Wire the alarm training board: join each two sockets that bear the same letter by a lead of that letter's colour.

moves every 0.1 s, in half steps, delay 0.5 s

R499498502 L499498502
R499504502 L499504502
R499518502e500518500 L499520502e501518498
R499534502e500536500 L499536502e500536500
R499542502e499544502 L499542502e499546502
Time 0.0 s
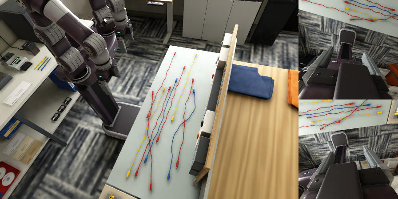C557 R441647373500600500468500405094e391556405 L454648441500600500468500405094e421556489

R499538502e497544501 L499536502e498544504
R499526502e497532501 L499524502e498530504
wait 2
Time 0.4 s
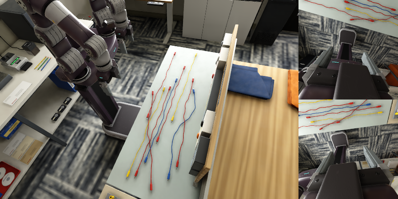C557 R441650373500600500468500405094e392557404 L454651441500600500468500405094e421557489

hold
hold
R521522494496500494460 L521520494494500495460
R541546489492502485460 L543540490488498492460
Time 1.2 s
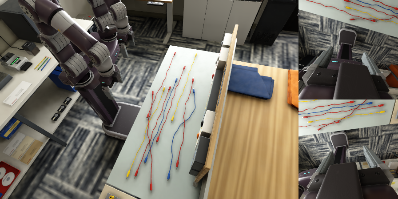C557 R441658373501600500468500405089e391566405 L454658441500600500468500405094e421566489

R557572497484504465500 L585566521482496473500
R552568503484504463500 L586564533484494470500
R543562508486504464500 L581560544485494466500
R534554512486504464500 L575556552488494465500
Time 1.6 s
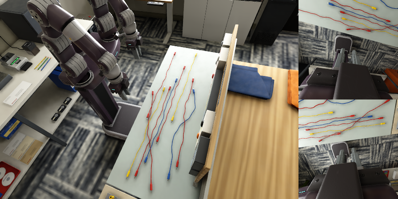C557 R453672369515599492466498406023e400568400 L468670439509599489470492405023e427567484

R523544516487502463500 L570548567491492464500
R516534517489502463500 L560542578496490462500
R508526520489502468500 L548534579498490463500
R502518519490502471500 L538528578501490465500
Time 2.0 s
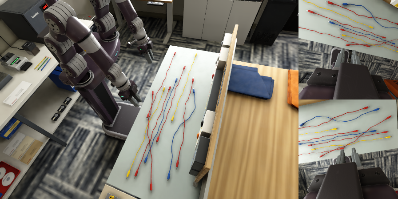C557 R466687368537591481463496407023e412574395 L485685443528593478471486405023e438572479

R496508518493500474500 L525520577505490467500
R493504514494500479500 L516512572506492470500
R493502510497500488500 L509506564506492474500e540540517
L503504553506492478500e536536513
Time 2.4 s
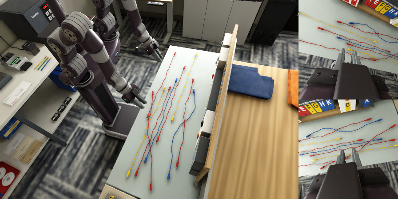C557 R471697371557577473460498409023e423584393 L499695456551582475472488405023e451580479

L499502533504494487500
R498498499
hold
hold
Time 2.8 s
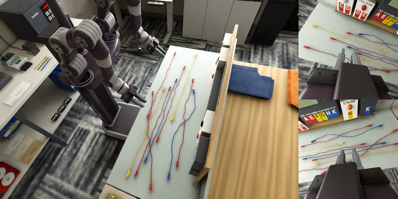C557 R471699374569565468459499409023e429592393 L504699471569570480476496403023e461589482

hold
hold
hold
hold
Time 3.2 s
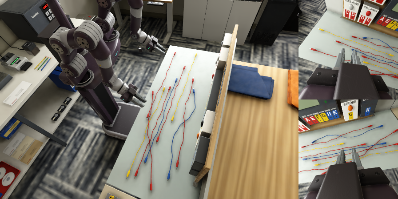C557 R471699374570564468459500409023e430593393 L505699477575564484479500402023e466594484

R497498501
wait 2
B501500500
B507501499
B518502497
B531503494
B543504492
B552504490
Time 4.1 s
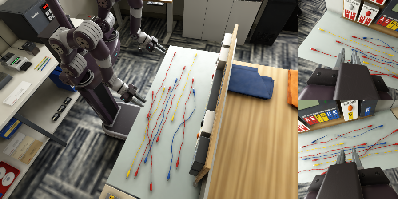C557 R471699374570565468459500409023e430593393 L505699477575564484479500402023e466594484

B557505490
B558505489
B557505489
B552505490
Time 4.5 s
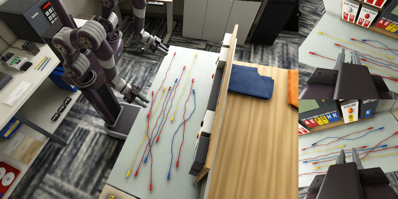C557 R477698372570564468458500409023e436593391 L512698474575564483478500402023e473594482

B544504492
B533503494
B521502497
hold
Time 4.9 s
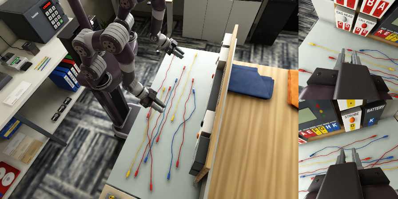C557 R500699362568565466455500411023e456593384 L538699463574565481475500403023e496594474

hold
hold
hold
hold
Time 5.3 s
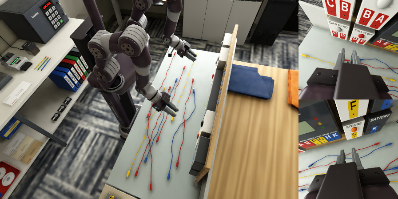C557 R515699356567565464453500412023e473593378 L555699456573565479473500404023e515594467

hold
hold
hold
hold
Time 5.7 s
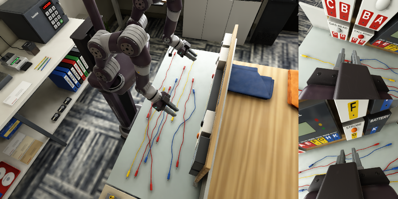C557 R514698356568564464453500412023e475593377 L554699456574564479473500404023e517594466

hold
hold
R499500497500502500500 L500500500500498500500
R499502493500506500500 L498502499500494500500
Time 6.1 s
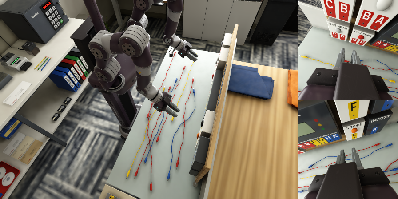C557 R515699356567565464453500412023e475593377 L556699456574564479473500404023e517594466

R497506488500512500500 L496506498499488502500
R495510482501516503500 L497510496501482503500
R493514477501520503500 L498516495501474503500
R494518471501526503500 L499518493501470503500
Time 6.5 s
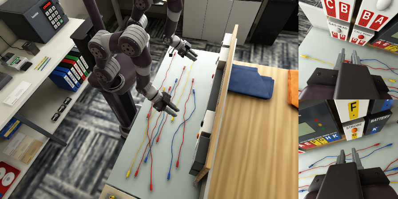C557 R515699356567565464453500412023e475593377 L555699456574564479473500404023e517594466

R494520466503530504500 L499518493501468503500
R495520464503530504500 L496520494500466504500
R492520465501530503500 L495520496500466504500
R492520465501530503500 L495520496500466504500
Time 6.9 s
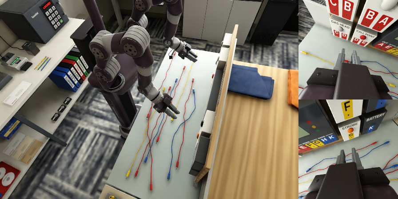C557 R514701353563565458445500416023e477594377 L555701455574565487483500401023e517595461

R492520465503532504500 L496520494500466504500
R492520465504532502500 L496520494500466504500
R492520465504532502500 L496520494498466504500
R492520465501532503500 L495520496498466504500
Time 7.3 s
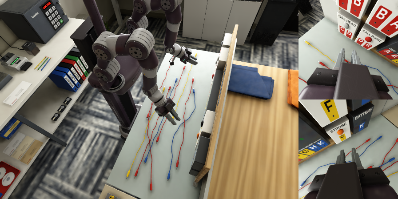C557 R514705345552568447429500430023e480598377 L555706454574567505507500400023e514598450

R492520465501530503500 L495520496498468504500
R494520466504530502500 L497520496498468504500
R492520467504532502500 L496520494498466504500
R492520467504532502500 L496520494498466504500
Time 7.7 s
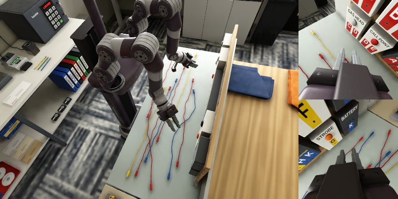C557 R513710337537570439415500448023e484601376 L555710452568570523532500405023e512601442

R492520467502530501500 L495520496496466503500
R492520467502530501500 L495520496496466503500
R492520467504532502500 L495522496496466503500
R493520468504532500500 L496522494496468503500
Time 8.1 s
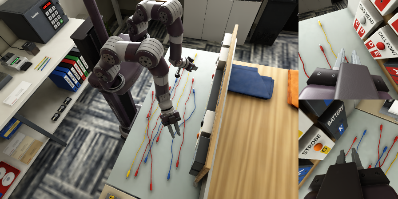C557 R512715330522572434405500469023e488606373 L555715451559572537554500416023e513605436

R493522468503530499500 L495522496496468503500
R492522467502530501500 L495522496496466503500
R493524468503530499500 L495526497496466503500
R498528468503528499500 L495530497496468503500
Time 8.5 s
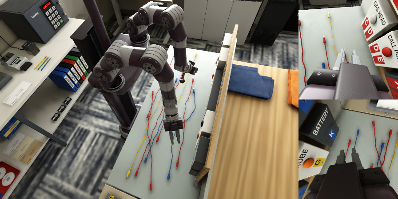C557 R511720322506574433400500491023e492611370 L554719449546574549573500432023e514610433

R501534470502522501500 L497534501497474501500
R506536474500516500500 L498536504498480499500
R506530483500510500500 L499532506
R506518492 L499522506500496500500
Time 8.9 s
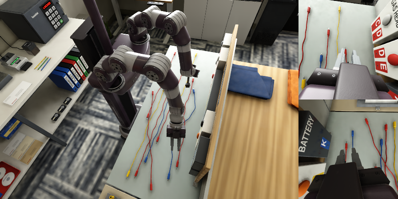C557 R510725315491576435401500514023e494616364 L554725448531576557588500452023e517616431

R502510496 L499514506
R498506499 L499508506
L500504504
R499500502 L499502502
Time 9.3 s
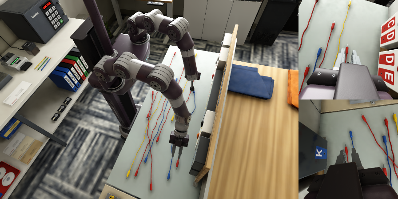C557 R511733308481577438404500529023e496626359 L553732447520576561595500468023e521624430

hold
R499500502 L499500502
R499498502
hold
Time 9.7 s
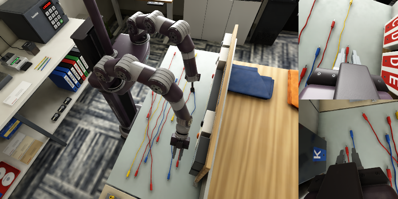C557 R512735307481577439404499530023e497630358 L554735448520576561595500469023e522628430

hold
hold
L498498504
R498496504 L497498505
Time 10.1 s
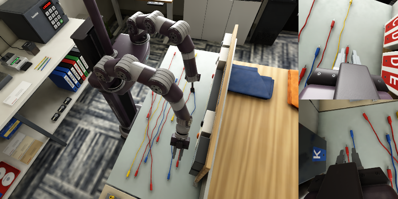C557 R512736307481577439404500529023e497630358 L554736448520576561595500469023e522628430

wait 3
R498504499500498500500 L498504504
R500512496500496500500 L499512506
R501526489500494500500 L502526510500498500500
R503540486500492500500 L503538512
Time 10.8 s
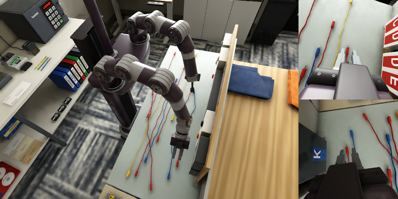C557 R512736307481577439404500529023e497630358 L554736449520577561595500469023e522628430

R503546486501492498500 L502544514498496499500
R503542486499494497500 L502544514
R500530491498496499500 L501532512
R497520496 L501520507
R496512500 L500512504
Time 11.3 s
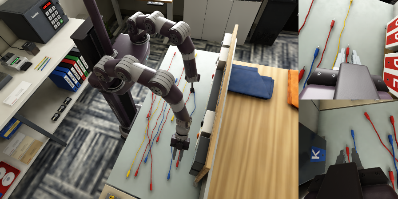C557 R512739306482577438404499527023e497633357 L554739449519576562595500470023e523631430

R497508501 L499510502
R499506502 L499508502500500500500
R499506502 L499506502
hold
